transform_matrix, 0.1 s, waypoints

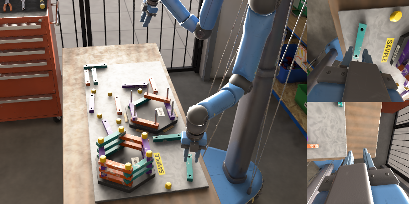R 402 -418 1123, 27 -16 -95, 20 -96 22, 32. L 358 436 949, 0 0 -100, 97 -24 0, 32. Base. Camera 743 1385 2020, -18 -76 -62, -98 19 4
right matrix: 0.943 0.197 0.270 0.402 0.245 -0.957 -0.158 -0.418 0.227 0.215 -0.950 1.123; gripper: 0.032
left matrix: 0.239 0.971 0.003 0.358 0.971 -0.239 0.000 0.436 0.001 0.003 -1.000 0.949; gripper: 0.032
base: 0.000 0.000 0.000

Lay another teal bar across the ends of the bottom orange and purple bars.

right matrix: 0.955 0.163 0.246 0.399 0.208 -0.964 -0.166 -0.432 0.210 0.210 -0.955 1.117; gripper: 0.033
